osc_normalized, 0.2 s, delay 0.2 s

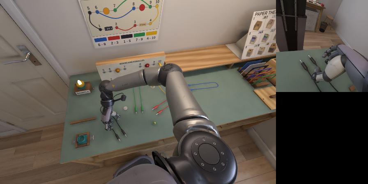R 350 -30 81, -37 -27 -89, -51 86 -4, 20, tips 14 16 91, 14 62 92, 5 37 63, -8 34 55. Base. Head -28 56. Camera 114 -35 686, 49 -26 -83, -47 -88 0

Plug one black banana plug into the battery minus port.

[-0.011, 0.026, -0.136, 0.014, 0.012, -0.039, 0.49, 0.000, 0.000, 0.000, 0.000, 0.000, 0.000, 0.000, 0.000, 0.000, 0.000, 0.000, 0.000, 0.000, 0.000, 0.000, 0.000, 0.000]
